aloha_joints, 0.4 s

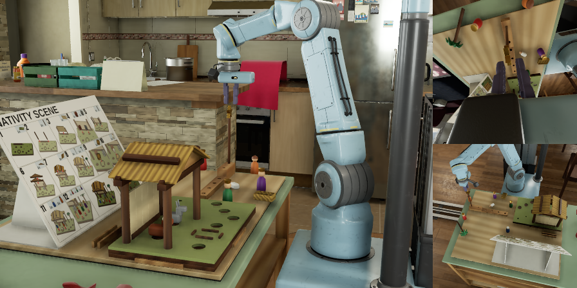R joints 49 14 16 90 -31 91 31, 430 -266 247, 0 1 -100, -100 0 0, 17. Torso joints 482. Base. Camera 1 1237 446, 29 -93 -21, -95 -30 0
[0.847, 0.244, 0.279, 1.573, -0.535, 1.594, 0.536, 0.24, 0.482, 0.000, 0.000, 0.000]

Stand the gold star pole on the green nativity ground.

[0.841, 0.256, 0.271, 1.644, -0.496, 1.490, 0.591, 0.24, 0.482, 0.000, 0.000, 0.000]
